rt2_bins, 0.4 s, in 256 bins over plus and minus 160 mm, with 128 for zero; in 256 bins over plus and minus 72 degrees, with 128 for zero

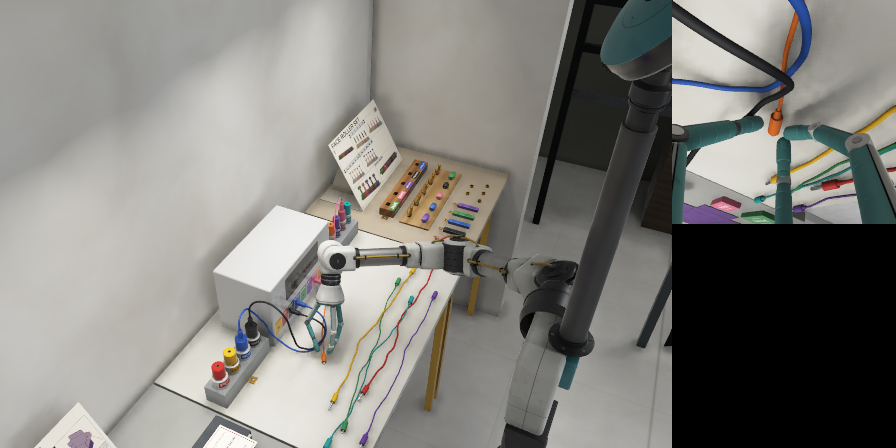R 603 -109 884, -20 46 -86, -96 -26 9, 17, tips 0 -31 200, 6 3 200, -6 3 200. Base. Camera -9 978 2341, 37 -69 -62, -88 -47 0

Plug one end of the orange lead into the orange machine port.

0 127 131 113 128 128 128 233 128 128 128 128 128 128 128 128 128 128 128 128
